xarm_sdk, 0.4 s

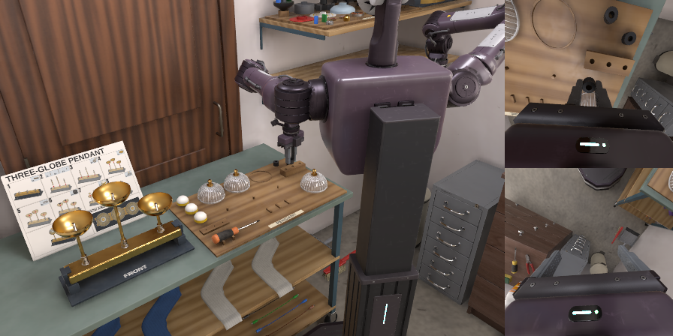R 424 -370 364, -7 -3 -100, 48 88 -6, 110. L 552 139 99, 1 0 -100, 58 -81 0, 23. Base. Camera -964 428 933, 87 -7 -49, -11 -99 -4
right.set_servo_cartesian([424.1, -369.6, 364.1, -176.6, -2.5, 151.3])
right.set_gripper_position(850)
left.set_servo_cartesian([552.0, 139.3, 99.2, -180.0, -0.4, 35.5])
left.set_gripper_position(179)
base.move(0.0, 0.0, 0.0)

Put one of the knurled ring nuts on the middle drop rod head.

right.set_servo_cartesian([424.0, -369.5, 364.2, -176.6, -2.5, 151.3])
left.set_servo_cartesian([552.8, 170.4, 192.5, -179.7, -0.2, 62.4])
left.set_gripper_position(0)
base.move(-0.1, 0.1, 0.0)
